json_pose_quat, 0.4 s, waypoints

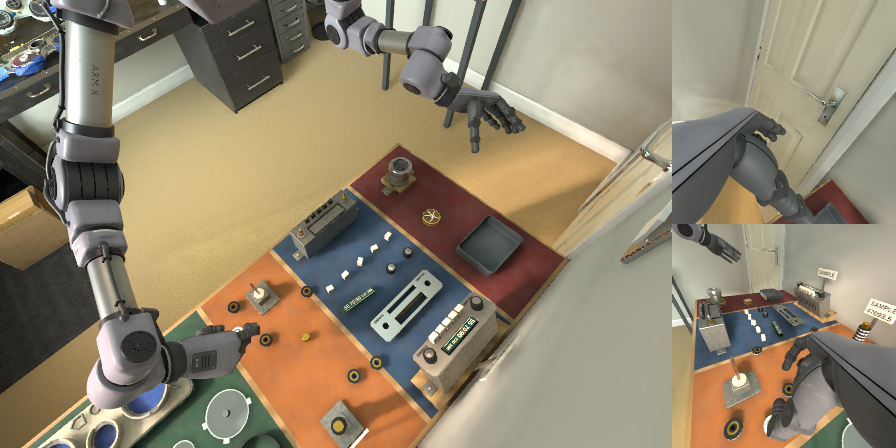R 393 -431 92, -38 34 -86, 72 69 -5, 24, tips 15 20 109, 23 74 110, 5 43 75, -11 40 66, -27 37 59. L 495 254 191, 79 -21 -58, -26 -97 -1, 96, tips 15 12 123, 26 -105 124, 5 -106 125, -16 -106 122, -40 -102 103. Base. Camera 681 -345 778, -41 28 -87, 67 73 -8
{"right": {"position": [0.393, -0.431, 0.092], "rotation": [0.250, -0.386, -0.884, -0.081], "gripper": 0.024, "thumb": [0.015, 0.020, 0.109], "index": [0.023, 0.074, 0.110], "middle": [0.005, 0.043, 0.075], "ring": [-0.011, 0.040, 0.066], "little": [-0.027, 0.037, 0.059]}, "left": {"position": [0.495, 0.254, 0.191], "rotation": [0.056, 0.880, -0.119, 0.457], "gripper": 0.096, "thumb": [0.015, 0.012, 0.123], "index": [0.026, -0.105, 0.124], "middle": [0.005, -0.106, 0.125], "ring": [-0.016, -0.106, 0.122], "little": [-0.040, -0.102, 0.103]}, "base": [0.000, 0.000, 0.000]}

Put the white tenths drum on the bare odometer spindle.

{"right": {"position": [0.394, -0.429, 0.071], "rotation": [0.199, -0.186, -0.962, -0.019], "thumb": [0.015, 0.019, 0.109], "index": [0.024, 0.074, 0.110], "middle": [0.005, 0.043, 0.074]}}
